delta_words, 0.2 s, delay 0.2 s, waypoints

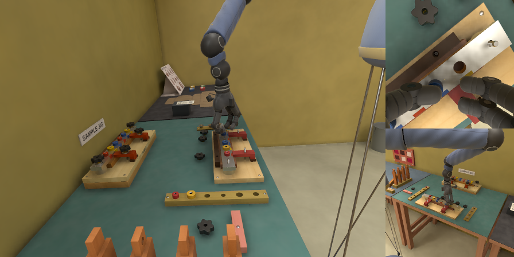R 114 361 878, 6 100 6, 71 -8 70, 21, tips 0 -22 156, 15 22 160, -15 22 160. Camera 426, -3 36 93, 100 9 0

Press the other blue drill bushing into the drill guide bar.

R right 1 up 6 away 1 tipaway 0 close 3t500500501i500498499m500497499
